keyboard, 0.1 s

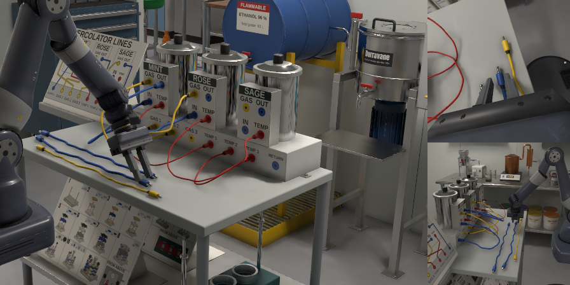R -171 675 1718, 39 85 -36, -68 0 -73, 26. Base. Camera 703, 1 32 95, 100 -2 0

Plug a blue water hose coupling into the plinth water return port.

> f3
